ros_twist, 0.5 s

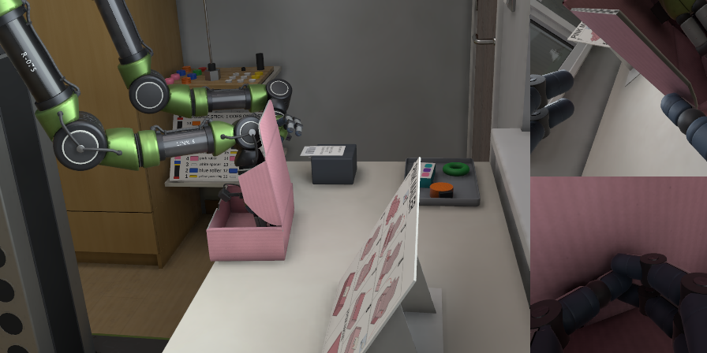R 504 11 736, 8 36 -93, -8 93 35, 0, tips 0 1 142, 12 4 143, -12 3 145. L 524 181 878, 41 -91 -2, -46 -19 -87, 64, tips 0 41 145, 12 -40 146, -12 -41 146. Base. Camera 830 -1298 1390, -22 90 -36, 97 21 -8

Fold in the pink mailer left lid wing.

right_twist: {linear: {x: -0.001, y: 0.000, z: 0.000}, angular: {x: 0.00, y: 0.00, z: 0.00}}
right_gripper: {position: 0.000}
right_thumb: {thumb_x: 0.000, thumb_y: -0.003, thumb_z: 0.002}
right_index: {index_x: 0.000, index_y: 0.002, index_z: 0.003}
right_middle: {middle_x: 0.000, middle_y: 0.003, middle_z: 0.002}
left_twist: {linear: {x: -0.009, y: -0.069, z: -0.012}, angular: {x: -0.29, y: 0.46, z: 0.30}}
left_gripper: {position: 0.067}
left_thumb: {thumb_x: 0.000, thumb_y: 0.005, thumb_z: 0.000}
left_index: {index_x: 0.000, index_y: 0.000, index_z: 0.000}
left_middle: {middle_x: 0.000, middle_y: 0.000, middle_z: 0.000}
cmd_vel: {linear: {x: 0.000, y: 0.000}, angular: {z: 0.000}}
